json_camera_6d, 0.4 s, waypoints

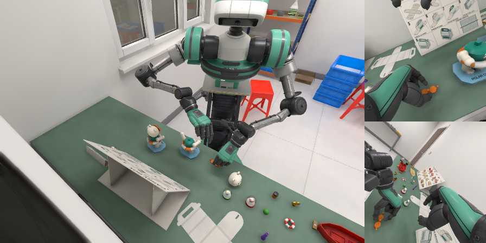R 102 75 769, 14 92 38, 53 25 -81, 18, tips 15 24 124, 15 70 125, 6 43 74, -10 40 66, -22 39 59. L 174 201 904, -26 59 76, 58 -53 61, 11, tips 15 -29 125, 15 -65 125, 7 -44 68, -10 -42 60, -22 -40 54. Base. Camera 1619, -2 -73 -68
{"right": {"position": [0.102, 0.075, 0.769], "rotation": [0.833, -0.316, 0.454, 0.535, 0.248, -0.808], "gripper": 0.018, "thumb": [0.015, 0.024, 0.124], "index": [0.015, 0.070, 0.125], "middle": [0.006, 0.043, 0.074], "ring": [-0.010, 0.040, 0.066], "little": [-0.022, 0.039, 0.059]}, "left": {"position": [0.174, 0.201, 0.904], "rotation": [-0.769, -0.604, 0.207, 0.584, -0.533, 0.612], "gripper": 0.011, "thumb": [0.015, -0.029, 0.125], "index": [0.015, -0.065, 0.125], "middle": [0.007, -0.044, 0.068], "ring": [-0.010, -0.042, 0.060], "little": [-0.022, -0.040, 0.054]}, "base": [0.000, 0.000, 0.000]}

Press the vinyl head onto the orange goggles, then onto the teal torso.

{"right": {"position": [0.102, 0.075, 0.769], "rotation": [0.833, -0.316, 0.454, 0.535, 0.248, -0.808], "gripper": 0.018, "thumb": [0.015, 0.024, 0.124], "index": [0.015, 0.070, 0.125], "middle": [0.006, 0.044, 0.074], "ring": [-0.010, 0.040, 0.066], "little": [-0.021, 0.039, 0.059]}, "left": {"position": [0.173, 0.182, 0.886], "rotation": [-0.769, -0.605, 0.206, 0.584, -0.534, 0.612], "gripper": 0.012, "thumb": [0.015, -0.028, 0.125], "index": [0.015, -0.065, 0.126], "middle": [0.006, -0.043, 0.074], "ring": [-0.010, -0.040, 0.065], "little": [-0.021, -0.038, 0.057]}, "base": [0.000, 0.000, 0.000]}
